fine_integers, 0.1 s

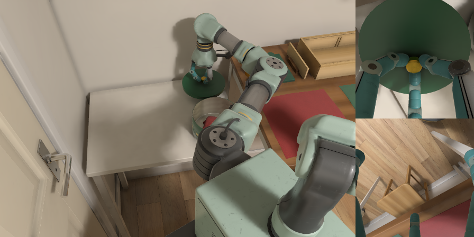R 379 59 154, 0 0 -100, 0 100 0, 142, tips 0 -82 147, 71 41 147, -71 41 147. L 311 674 85, 0 0 -100, -8 -100 0, 16, tips 0 15 146, 15 -9 146, -14 -8 146. Base. Camera -197 -73 884, 30 58 -75, 87 -50 -4
37857,5889,15407,-5,-31394,30,14210,0,-8181,14669,7069,4079,14675,-7069,4080,14675,31126,67436,8503,31369,-1263,-11,1612,0,1525,14567,1466,-912,14640,-1365,-768,14566,0,0,0

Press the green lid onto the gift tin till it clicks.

37856,5880,15407,-5,-31405,11,14210,0,-8180,14669,7068,4079,14675,-7068,4079,14675,30506,65896,12713,31353,-1252,-27,1952,0,-1226,12816,-1984,1239,11639,1886,1032,11865,8,-15,0
